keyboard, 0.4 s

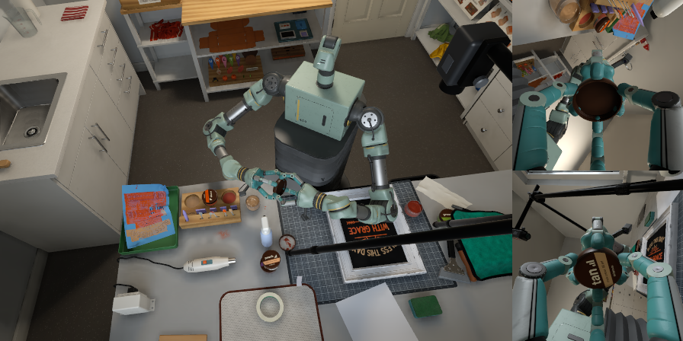R 18 1040 582, 83 -24 -50, 41 88 26, 65, tips 0 -40 146, 35 21 146, -35 20 146. L 28 1037 575, -83 24 50, -53 -8 -84, 64, tips 0 41 144, 35 -20 144, -34 -20 143. Base. Camera 1280, -6 84 53, 100 7 0

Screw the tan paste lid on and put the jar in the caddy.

R> x15 L> z5 thumb 0 19 7 index 23 -13 10 middle -22 -13 10
